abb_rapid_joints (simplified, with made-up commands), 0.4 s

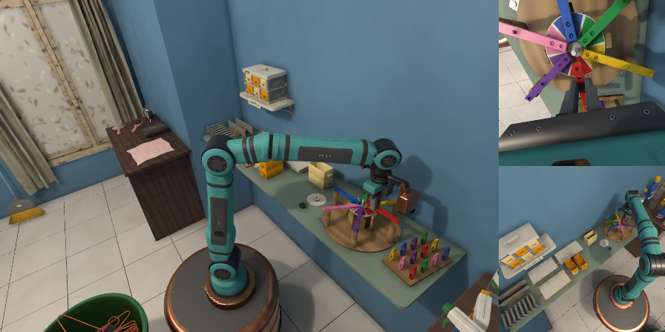R joints -5 3 94 0 83 53, 688 49 986, 0 0 -100, 74 67 0, 13. Base. Camera 455 -783 1718, -22 81 -55, 98 19 -11
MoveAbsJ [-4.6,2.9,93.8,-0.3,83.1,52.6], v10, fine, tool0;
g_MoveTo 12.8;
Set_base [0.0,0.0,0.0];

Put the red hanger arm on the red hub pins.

MoveAbsJ [-4.6,3.0,94.6,-0.3,82.2,52.6], v30, fine, tool0;
g_MoveTo 0.3;
Set_base [0.2,0.0,0.0];
